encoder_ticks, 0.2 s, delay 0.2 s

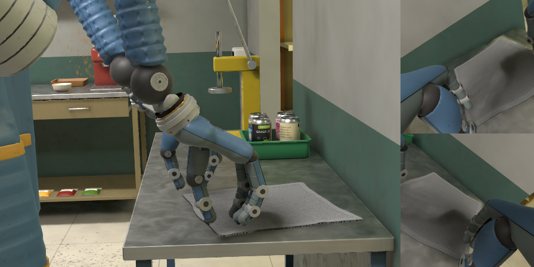R joints 137 -22 7 135 39 30 15, 522 -238 909, 0 -1 -100, 85 -52 0, 30, tips 26 46 198, 37 102 199, 7 103 199, -22 104 194. L joints 124 -1 25 105 25 16 -49, 664 -1 909, 0 0 -100, -85 52 0, 30, tips 26 -47 198, 37 -103 199, 7 -103 200, -22 -104 194. Torso joints 320. Camera -402 -1082 1313, 70 69 -19, 70 -72 -3
3610,1801,2124,3584,2491,2391,2218,30,26,46,198,37,102,199,7,103,199,-22,104,194,3463,2036,2333,3248,2334,2230,1491,30,26,-47,198,37,-103,199,7,-103,200,-22,-104,194,320

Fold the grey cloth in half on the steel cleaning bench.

3553,1855,2142,3571,2520,2462,2162,30,26,46,197,37,102,200,7,103,199,-22,104,194,3423,2043,2338,3237,2315,2255,1489,30,26,-47,198,37,-103,199,7,-103,200,-22,-104,194,320
